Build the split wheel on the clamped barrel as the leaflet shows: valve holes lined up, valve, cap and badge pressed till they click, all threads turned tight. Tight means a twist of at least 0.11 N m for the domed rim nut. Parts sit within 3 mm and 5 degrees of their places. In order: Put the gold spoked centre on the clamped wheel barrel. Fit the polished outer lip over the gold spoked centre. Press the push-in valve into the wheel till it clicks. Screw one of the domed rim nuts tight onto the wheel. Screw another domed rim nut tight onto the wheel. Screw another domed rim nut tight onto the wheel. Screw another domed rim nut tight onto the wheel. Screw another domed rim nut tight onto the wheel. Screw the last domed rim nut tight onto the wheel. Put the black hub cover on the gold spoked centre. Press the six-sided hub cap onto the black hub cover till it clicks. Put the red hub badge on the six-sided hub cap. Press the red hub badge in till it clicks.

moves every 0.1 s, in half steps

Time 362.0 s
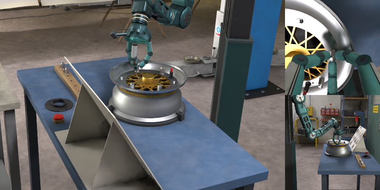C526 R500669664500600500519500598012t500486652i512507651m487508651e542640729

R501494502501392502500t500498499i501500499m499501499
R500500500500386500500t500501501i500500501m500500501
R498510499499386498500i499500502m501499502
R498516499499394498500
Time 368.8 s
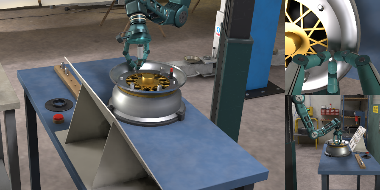C526 R500670665500600500488500599010t500486652i510506651m488507651e538639727

R500508500500610500500t500506498i494496497m507495497
R500502500498572501500t500502499i498499499m502499499
R500494500499522502500t500499500i501500500m499500500
R500494500500462500500t500498500i501501500m499501500
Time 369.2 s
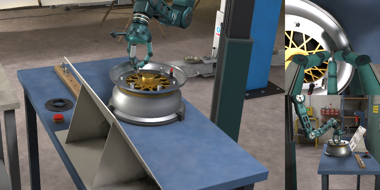C526 R501669665500600500537501593011t500486652i511506651m488507651e543641729

R499494498500416500500t500498500i502501500m498501500
R498496501500392500500t500497500i502501500m497502500
R498500501501386502500t500502500i500500501m500500501
R498508501500386500500t500503499i498499499m503498499
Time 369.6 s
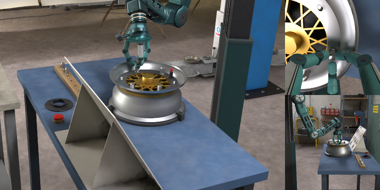C526 R500669665499600500469500595016t500484652i513507651m486508651e536638726

R499516498500394500500t500513494i485491491m516491491
R499514498499434498500t500499501i499499501m502499501
R500508500499482498500t500503499i497498499m504498499
R498508501502542499500t500504499i496497498m505497498
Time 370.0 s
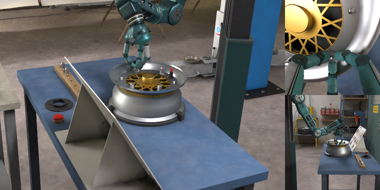C526 R500670665500600499428501570012t500485652i512507652m487507652e531635722

R498508501502586499500t500506497i493496496m507496495
R500504500500610500500t500507497i493496496m508495495
R501504502500616500500i492495496m509494495
R500504500500618500500t500508496i491495495m510494495
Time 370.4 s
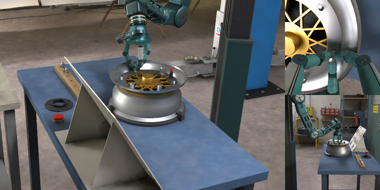C526 R500671665500600500487500599011t500486651i511506651m488507651e538639727

R500502500498610501500t500506497i493496496m508495496
R500496500499572502500t500502499i498499499m503498499
R500488500499522502500t500499500i501500500m499500500
R499488498501462502500t500499500i501501500m499501500
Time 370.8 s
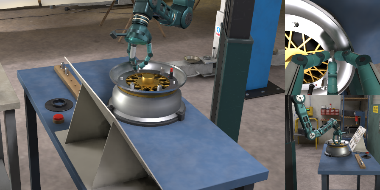C526 R501670665500600500537500593012t500485652i512507651m487507651e543641729

R498490501501416502500t500498500i501501500m498501500
R498496501500394500500t500497500i502501500m497502500
R498500501498388501500t500501501i500500501m500500501
R498508499500386500500t500503501i498499501m502499501
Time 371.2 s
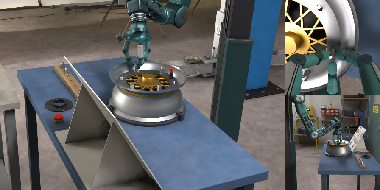C526 R500669665499600500470500595016t500483652i513508651m485508651e536638726

R499516498500394500500i498499501
R499514498499432498500t500501500i501500500m500500499
Rt500506497i493496496m507496496
Rt500506496i492495495m508496495
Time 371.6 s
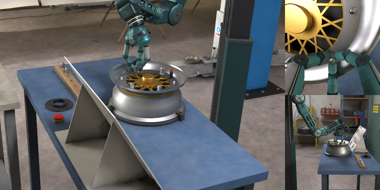C526 R500671664500600499427500569013t500485653i512507652m487508652e531635722

Rt500509496i490494495m510494496
Ri489494494m510494495
Rt500510496i489493494m511494495
R500498500500508500500t500510495i488493493m512493493
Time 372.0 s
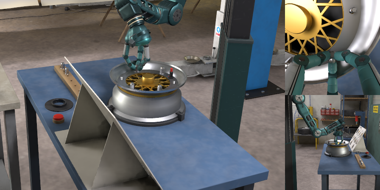C526 R500671664500600500428500569010t500486652i511506651m488507652e531635722

R498498501500544500500t500511495i487492493m513493493
R498500501500584500500t500512494i486492492m514492492
R501498502500608500500t500513493i485491491m515491491
R501498502500614500500t500514493i484491490m516491490
